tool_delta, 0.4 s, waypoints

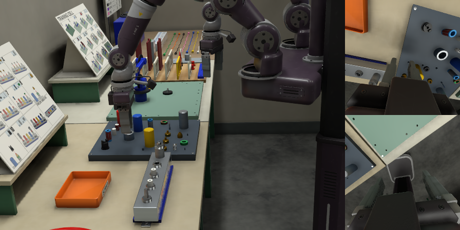R 126 493 1787, 0 100 0, 51 0 86, 94. L -174 553 1401, 0 100 -1, 6 1 100, 30. Base. Camera 648, -2 35 94, 100 6 0

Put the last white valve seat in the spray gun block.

R500500500500500500500 L542590511499500503500 B500500500
